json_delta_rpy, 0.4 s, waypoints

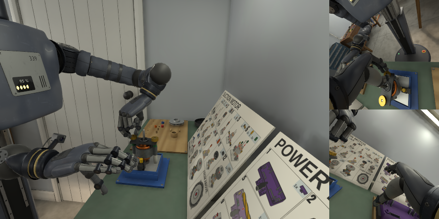R 412 -124 126, 76 11 -64, 65 -3 76, 96, tips 15 -12 123, 21 106 124, 4 106 125, -13 107 122, -28 104 102. L 385 79 140, 0 0 -100, 82 57 0, 10, tips 17 -34 124, 24 -58 125, 6 -60 125, -10 -40 66, -22 -39 60. Base. Camera 561 -421 372, -12 95 -28, 99 12 -1

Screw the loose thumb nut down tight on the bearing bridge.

{"right": {"position": {"x": 1.3, "y": 0.1, "z": -0.5}, "rotation": {"roll": 0.0, "pitch": 0.1, "yaw": 0.0}, "thumb": {"thumb_x": 0.0, "thumb_y": 0.1, "thumb_z": 0.0}, "index": {"index_x": 0.0, "index_y": -0.1, "index_z": 0.0}, "middle": {"middle_x": 0.0, "middle_y": -0.1, "middle_z": 0.0}, "ring": {"ring_x": 0.0, "ring_y": -0.1, "ring_z": 0.0}, "little": {"little_x": 0.0, "little_y": -0.1, "little_z": 0.0}}, "left": {"position": {"x": 2.7, "y": -0.4, "z": -0.3}, "rotation": {"roll": -0.2, "pitch": 0.5, "yaw": -44.0}, "grip": 0.00, "thumb": {"thumb_x": 3.3, "thumb_y": -36.7, "thumb_z": -18.3}, "index": {"index_x": -3.4, "index_y": 17.3, "index_z": -7.2}, "middle": {"middle_x": -0.9, "middle_y": 17.9, "middle_z": -9.1}, "ring": {"ring_x": 0.0, "ring_y": 0.0, "ring_z": -3.8}, "little": {"little_x": 1.1, "little_y": 0.0, "little_z": -3.3}}}
